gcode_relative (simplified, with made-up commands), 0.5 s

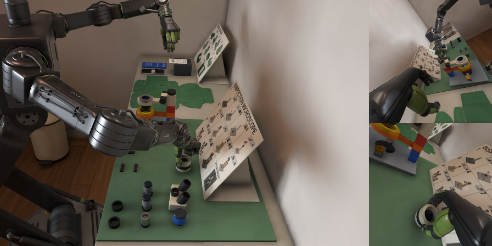R 506 -211 57, 0 0 -100, 72 70 0, 48, tips 15 16 124, 24 79 125, 6 80 125, -10 40 61, -21 40 55. L 569 290 313, 1 -18 -98, -9 98 -18, 51, tips 15 -14 124, 24 -80 125, 6 -80 125, -10 -41 66, -21 -39 59. Base. Camera 205 -1029 778, 28 79 -54, 95 -30 6

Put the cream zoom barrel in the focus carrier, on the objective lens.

T1 G91 G1 X-0.7 Y-0.1 Z12.6 A0.0 B0.0 C0.0 S33.6
T1 M100 (ring) 0.1 0.0 -2.6
T1 M100 (little) -0.8 0.5 -2.6
T2 G91 G1 X0.0 Y0.0 Z0.0 A0.0 B0.0 C0.0 S50.8
